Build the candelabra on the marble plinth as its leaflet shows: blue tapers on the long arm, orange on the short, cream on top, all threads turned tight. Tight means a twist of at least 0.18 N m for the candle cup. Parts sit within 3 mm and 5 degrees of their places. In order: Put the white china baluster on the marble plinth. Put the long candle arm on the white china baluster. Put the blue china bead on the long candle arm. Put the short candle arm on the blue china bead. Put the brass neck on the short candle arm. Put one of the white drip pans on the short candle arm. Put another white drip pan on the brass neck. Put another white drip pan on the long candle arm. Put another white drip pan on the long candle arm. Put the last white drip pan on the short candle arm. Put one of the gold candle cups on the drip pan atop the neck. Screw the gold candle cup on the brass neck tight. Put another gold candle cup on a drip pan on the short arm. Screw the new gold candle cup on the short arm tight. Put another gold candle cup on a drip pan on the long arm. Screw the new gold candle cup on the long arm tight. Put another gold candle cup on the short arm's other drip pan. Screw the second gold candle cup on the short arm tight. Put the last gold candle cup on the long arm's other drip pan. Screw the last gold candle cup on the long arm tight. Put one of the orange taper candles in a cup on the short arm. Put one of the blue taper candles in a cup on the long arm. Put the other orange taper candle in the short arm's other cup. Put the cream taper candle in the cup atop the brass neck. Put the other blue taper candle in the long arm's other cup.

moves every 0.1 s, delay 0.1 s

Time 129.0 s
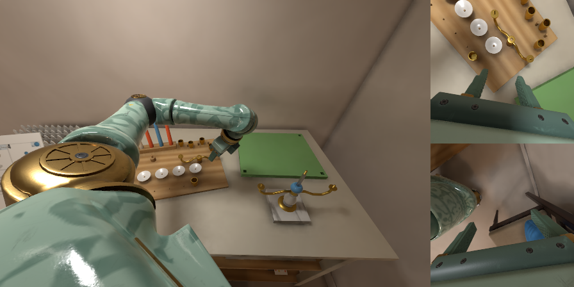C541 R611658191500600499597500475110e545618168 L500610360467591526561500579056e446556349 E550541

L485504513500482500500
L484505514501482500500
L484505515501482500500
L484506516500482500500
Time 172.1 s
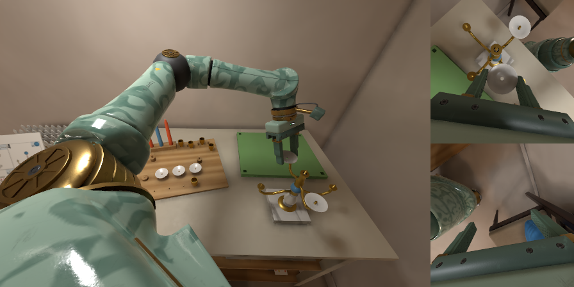C541 R611658191500600499597500475110e544618168 L560588334522590463415499447055e476529350 E550541

L514497498
L506498499
L501499500500500500500
hold
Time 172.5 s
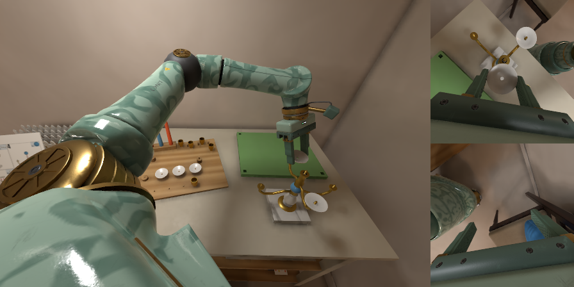C541 R611658191500600499597500475110e545618168 L564587333522590463415499447055e480529349 E550541

hold
hold
hold
L499500500
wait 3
L505500491
L510502482
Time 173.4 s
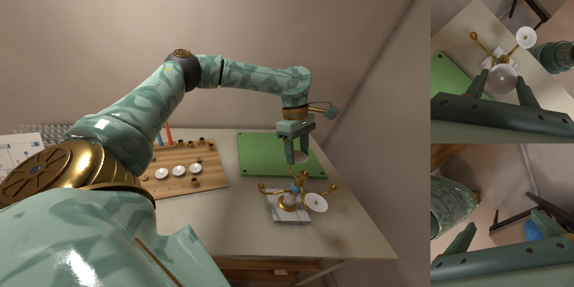C541 R611658191500600499597500475110e545618168 L565588332522590463415499447055e481529349 E550541

L511503480501500499500
L509503484
L506504490
L503504495500500500500
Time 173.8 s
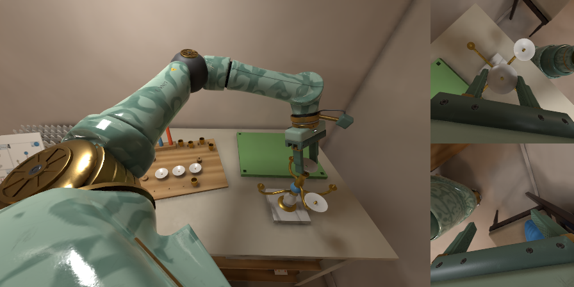C541 R611658191500600499597500475110e545618168 L569589325523591464415500447055e485529348 E550541

hold
hold
hold
L500501499
L500503499
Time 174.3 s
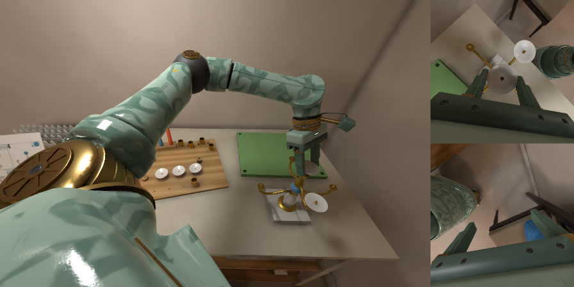C541 R611658191500600499597500475110e545618168 L569590324523591464415500447055e486530348 E550541

L499506499
L499508500
L500509500
L500509499
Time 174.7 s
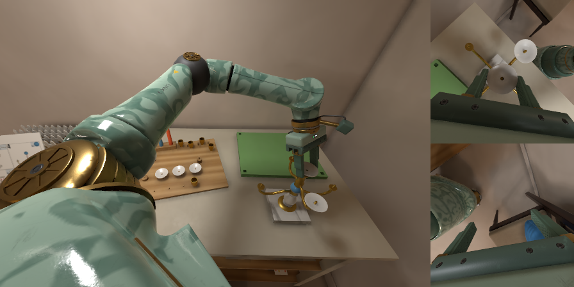C541 R611658191500600499597500475110e545618168 L569592324523591464415500447055e486531348 E550541

L500505500
L499501500
hold
hold
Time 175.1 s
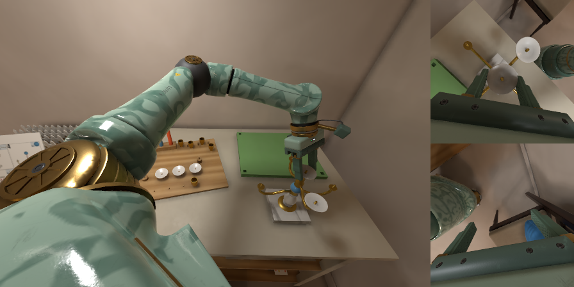C541 R611658191500600500597500475110e545618168 L569595324523591464415500447055e486532348 E550541

L500500500500500500519
hold
hold
hold
